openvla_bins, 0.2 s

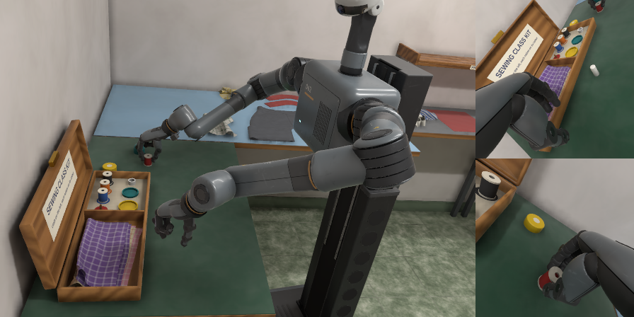R -337 -5 1564, -22 84 49, -97 -25 0, 21, tips 16 26 124, 25 63 126, 6 64 124, -13 41 60. L -156 192 1038, -12 87 48, 83 35 -43, 40, tips 17 -19 124, 26 -75 125, 6 -75 125, -13 -40 67. Camera 1625, 12 -87 -48

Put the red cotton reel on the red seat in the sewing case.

128 128 128 128 128 128 17 128 128 128 128 128 128 128 128 128 128 129 127 128 128 128 128 128 128 106 128 128 128 128 128 128 128 128 128 128 128 128
